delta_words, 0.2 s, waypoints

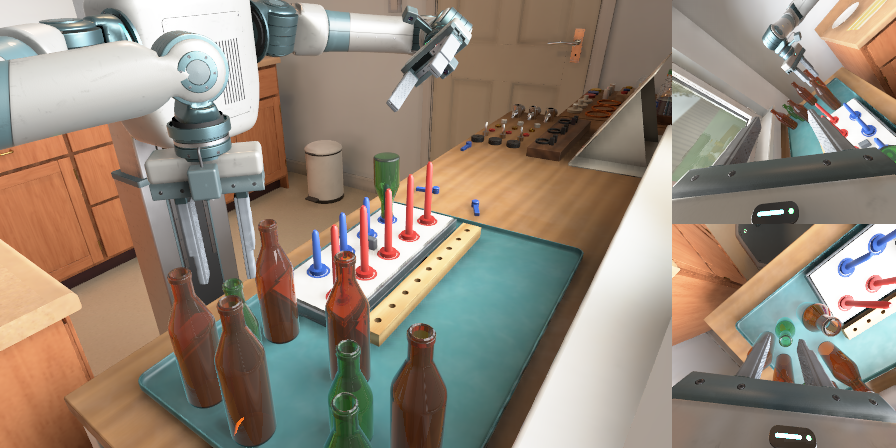R -162 331 510, 0 100 0, 99 0 14, 50. L 124 162 791, -41 24 -88, -61 64 46, 88. Base. Camera 498, -2 47 88, 100 5 0

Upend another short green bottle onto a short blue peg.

R right 1 down 33 away 1 tipaway 0 L right 0 B500500500
